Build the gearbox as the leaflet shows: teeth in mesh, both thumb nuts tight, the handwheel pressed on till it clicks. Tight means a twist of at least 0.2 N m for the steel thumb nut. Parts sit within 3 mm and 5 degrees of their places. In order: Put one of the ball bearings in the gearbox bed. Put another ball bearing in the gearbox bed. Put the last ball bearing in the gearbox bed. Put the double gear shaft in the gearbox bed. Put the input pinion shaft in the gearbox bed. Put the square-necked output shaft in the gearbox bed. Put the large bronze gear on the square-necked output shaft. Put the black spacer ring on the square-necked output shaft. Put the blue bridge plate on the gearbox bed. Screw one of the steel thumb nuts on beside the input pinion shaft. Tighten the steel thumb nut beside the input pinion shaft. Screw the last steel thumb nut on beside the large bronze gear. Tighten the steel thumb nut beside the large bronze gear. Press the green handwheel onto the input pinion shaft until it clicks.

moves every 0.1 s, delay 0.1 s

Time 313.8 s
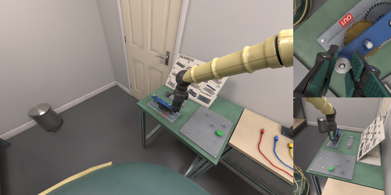C544 R546639370499600500526500597022e599505291

hold
hold
R500500500500500500500
hold
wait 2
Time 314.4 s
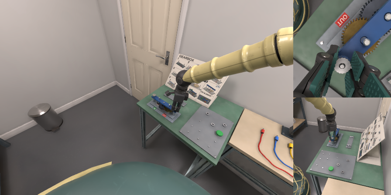C544 R546639370499600500532500595022e598505291

R499500500500500500528
hold
hold
hold
R500499500
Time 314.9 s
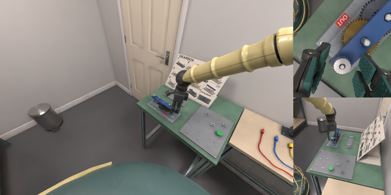C544 R546639370499600500532500595050e598505291

R500494500
R499486500
R506478495500496500500
R517474489500491500500e521490478
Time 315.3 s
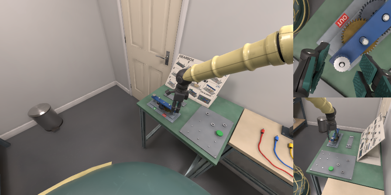C544 R546635370499600500531500595050e599502288

R527479485500487500500e532495475
R533488482500483500500e535500475
R535496481500481500500e535504475
R535500479499481500500e535507475
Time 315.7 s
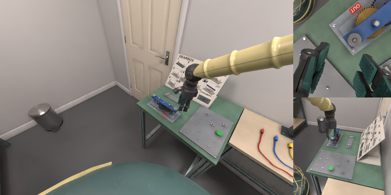C544 R558628363499600501509499600050e613501277

R536502479499481499500e534508475
R536504480500481499500e533509475
R536506480500481500500e532511475
R535507480500481500500e530511475
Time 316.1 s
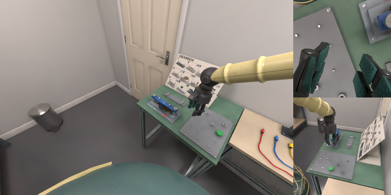C544 R574629354499600500481499598050e628505266

R535508480500481499500e528512475
R535509481500480499500e527514475
R535510481499480499500e526515475
R534511480499481499500e525514475
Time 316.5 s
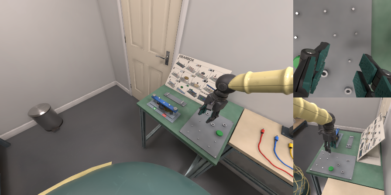C544 R589632345499600500452499588050e640511254

R533514481500481499500e523515476
R532517482500481500500e522517477
R530521484500483500500e519518481
R526525486500484499500e516518487
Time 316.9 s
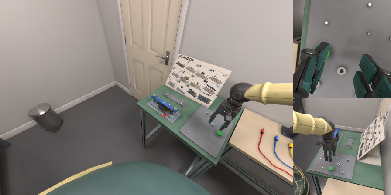C544 R603639337499600500429499571050e650518244

R516524490500489499500e511516494
R508519495500495499500
R502512498
R500507500
